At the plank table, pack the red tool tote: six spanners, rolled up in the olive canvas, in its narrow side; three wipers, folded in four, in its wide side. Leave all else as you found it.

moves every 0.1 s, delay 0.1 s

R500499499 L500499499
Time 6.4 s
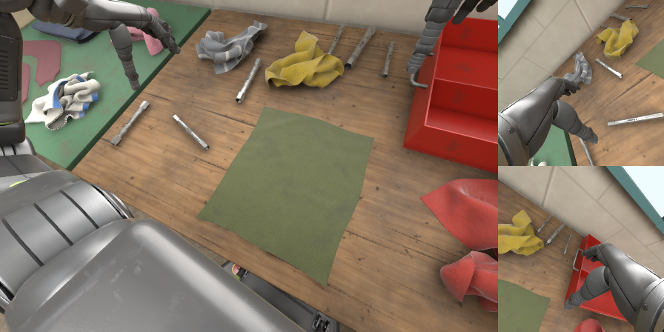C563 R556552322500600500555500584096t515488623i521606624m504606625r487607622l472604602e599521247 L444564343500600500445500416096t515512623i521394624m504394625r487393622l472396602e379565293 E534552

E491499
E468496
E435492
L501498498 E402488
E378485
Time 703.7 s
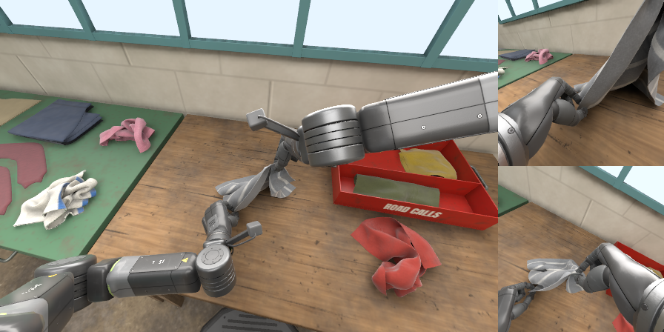C549 R517592331474597506520500598000t513539623i516553625m506545563r490543556l478542551e598519290 L489637325535579550556526421000t516459623i516445624m507457570r490460562l479461556e409616275 E504546

Li503516493m500500497l501499498
Lm500500497r500500497l501499498
Lm500500497l500500498
Lm500500497r500499497l500500498
Lm500500497l500500498
Lm500499498l500499498
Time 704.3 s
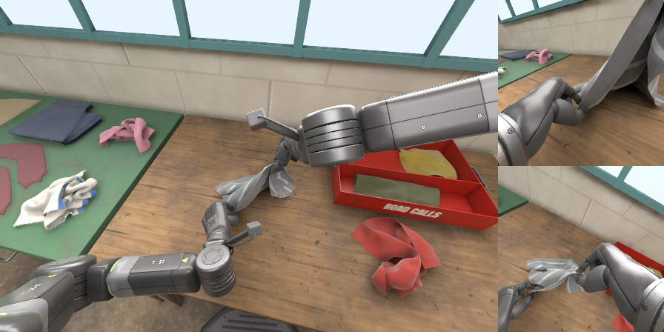C549 R517592331474597506520500598000t513539623i516553625m506545563r490543556l478542551e598519290 L489637325535579550556526421000t516459623i516445624m507456565r491459557l479460552e409616275 E504546

Lm500499498r499499499
hold
Lr499499499
R501498500 L500498500r500498499l500499500
R502498500 L498495501499502500500
R504497500 L496490503498504501500
R506495500500500501500 L493485506497506502500
R508493501 L492480507496508502500
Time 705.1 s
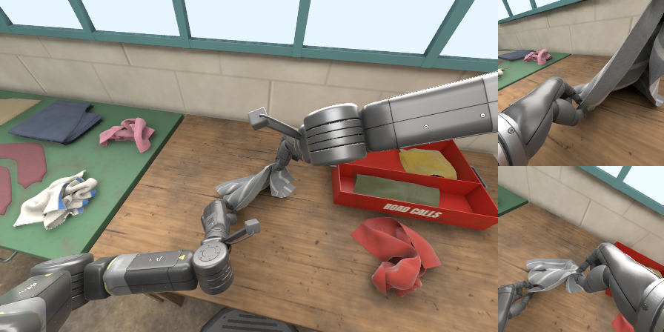C549 R518591331474596506520500598000t513539623i516553625m506545563r490543556l478542551e598519289 L489636325535580548553525419000t516459623i516445624m507455563r490457556l478458551e407615275 E504546

R510492501500501501500 L490476509495510502500
R511492501500501501500 L490474510494511502500e477472513
R511493501 L489473510494512502500e477470512
R511493501500500501500 L490473510494511502500e478470511
R511492502 L491474510495511503500
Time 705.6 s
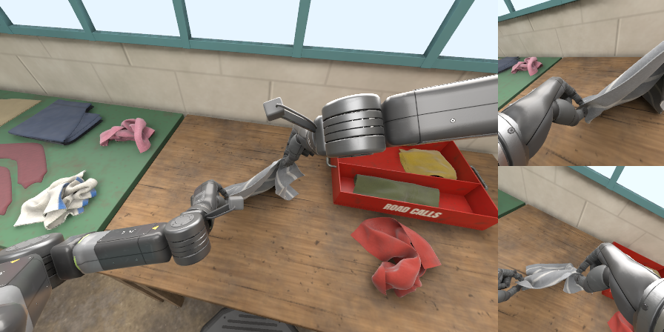C549 R523588332473596506521500598000t513539623i516553625m506545563r490543556l478542551e604519285 L484624330539585534537519409000t516459623i516445624m507455563r490457556l478458551e397603281 E504546

R510490503501501501500 L492472511495511503500
R510490505501501502500 L494472512495510503500
R509490506 L497471514496509503500
R509490507500500501500 L499471515496509503500
R508489508500500501500 L499471516496509504500
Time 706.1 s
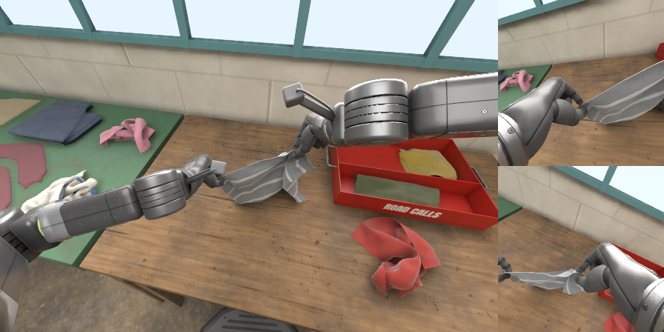C549 R528584334470595507522500598000t513539623i516553625m506545563r490543556l478542551e609519280 L481610336540590519519512403000t516459623i516445624m507455563r490457556l478458551e391590287 E504546

R508489508 L500470516496509504500
R507489508501501502500 L501470515496509503500e503478515
R508489508 L500470515496509503500e504477515
R508489507 L500471515496508504500e506479515
R507489507500500501500 L501471515496508504500
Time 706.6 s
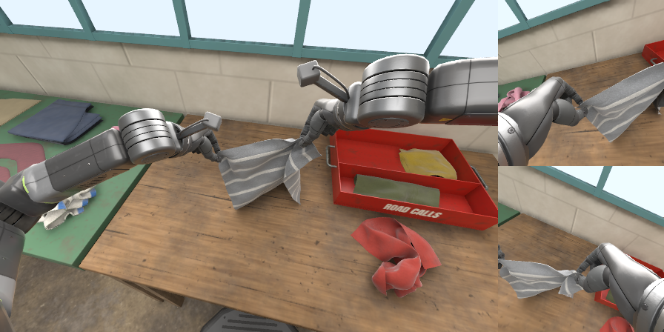C549 R532578339468594508523500597000t513539623i516553625m506545563r490543556l478542551e612519277 L480595344536593506502506400000t516459623i516445624m507455563r490457556l478458551e392578294 E504546

R506488508 L501472516497508503500
R507489509500500501500 L502474516498507503500
R506488510 L503475516499506502500
R506488511 L504476516500505502500
R505488510 L504478516500504502500
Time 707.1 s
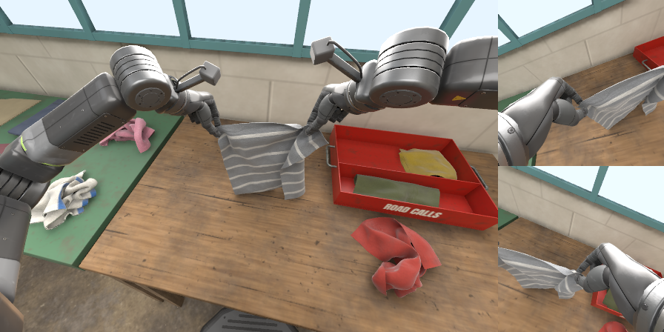C549 R535573344467594508523500597000t513539623i516553625m506545563r490543556l478542551e614519275 L481582352530595497488500401000t516459623i516445624m507455563r490457556l478458551e397570301 E504546

R504489511 L504478517501504502500
R504489511e497495500 L504478517501504501500
R504489511 L505478516501504501500
R504489510 L505478516501503501500
R504490509 L504481514500503501500
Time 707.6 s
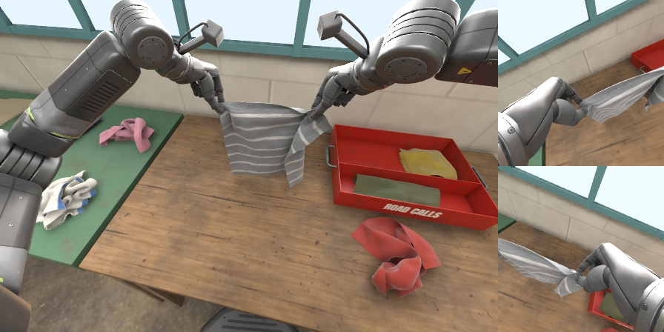C549 R538567350467594508523500597000t513539623i516553625m506545563r490543556l478542551e612517275 L483571361527596495481500402000t516459623i516445624m507455563r490457556l478458551e404563307 E504546

R503492507 L503486510500502501500
R502494504 L502490506501501501500
R501496501 L501493503
hold
L499499499500501500500
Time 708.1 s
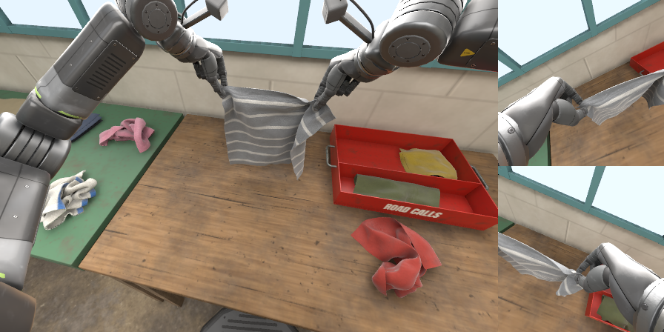C549 R539564353467594507523500597000t513539623i516553625m506545563r490543556l478542551e612517275 L485564366525597494477500403000t516459623i516445624m507455563r490457556l478458551e409559310 E504546

hold
L500499499500500500500
hold
hold
R499499499
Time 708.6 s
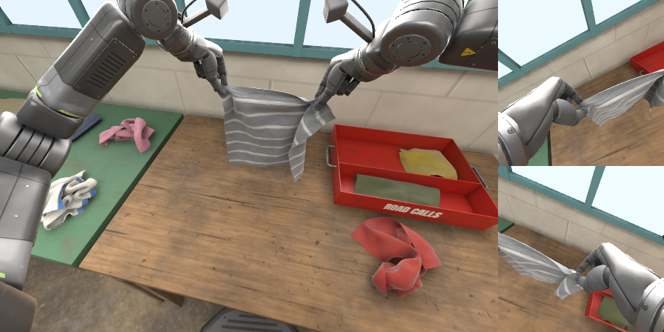C549 R539564354467594508523500597000t513539623i516553625m506545563r490543556l478542551e612517275 L485564367525597494477500403000t516459623i516445624m507455563r490457556l478458551e409559310 E504546

hold
L499498498
R499499499
hold
L500499499
